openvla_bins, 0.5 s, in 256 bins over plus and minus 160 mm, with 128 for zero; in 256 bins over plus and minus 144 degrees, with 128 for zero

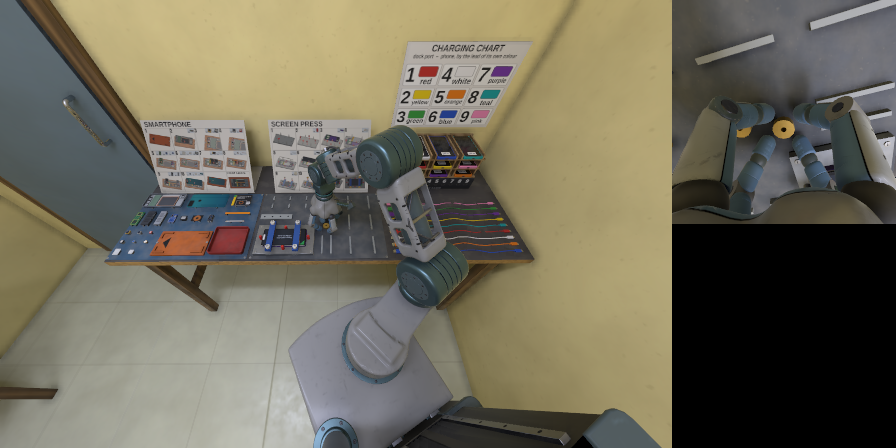R -39 2 884, 0 62 79, -86 40 -31, 37, tips 0 -28 158, 28 0 158, 0 28 158, -28 0 158. Base. Head -27 52. Camera 717, 0 -62 -79

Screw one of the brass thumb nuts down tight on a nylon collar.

128 128 128 128 128 128 32 128 135 128 120 128 128 128 121 128 135 128 128 128 128 128 128 128
